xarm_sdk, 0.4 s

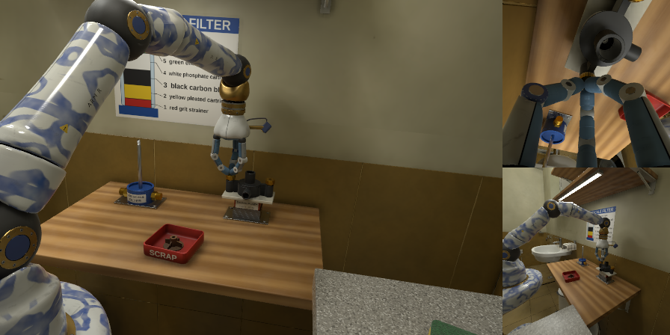R 536 -282 124, 0 0 -100, -95 32 0, 2, tips 0 -12 145, 8 1 144, -6 5 144. Base. Camera -298 -274 414, 95 -7 -32, -5 -100 7
arm.set_servo_cartesian([535.8, -282.0, 124.4, 180.0, 0.1, -108.5])
arm.set_gripper_position(15)
arm.move_thumb(0.0, -11.6, 145.0)
arm.move_index(8.5, 1.1, 143.6)
arm.move_middle(-5.9, 4.8, 143.7)
base.move(0.0, 0.0, 0.0)

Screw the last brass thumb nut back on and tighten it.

arm.set_servo_cartesian([534.3, -283.7, 120.7, 179.4, -0.4, -108.4])
arm.set_gripper_position(90)
arm.move_thumb(0.0, -18.5, 146.6)
arm.move_index(15.0, 9.2, 146.0)
arm.move_middle(-14.7, 8.6, 146.1)
base.move(0.2, 0.0, 0.0)
